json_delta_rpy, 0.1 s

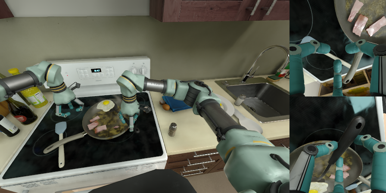R 475 -51 165, -9 4 -100, -42 90 8, 44, tips 0 -8 145, 33 24 147, -32 24 148. L 617 244 188, 0 0 -100, -13 -99 0, 34, tips 0 25 133, 21 -12 133, -22 -13 132. Base. Head -15 40. Camera 110 -22 648, 74 -20 -65, -27 -96 0

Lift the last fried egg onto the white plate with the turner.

{"right": {"position": {"x": -1.9, "y": -0.8, "z": 4.0}, "rotation": {"roll": 0.1, "pitch": -0.3, "yaw": 0.0}, "grip": 0.20}}
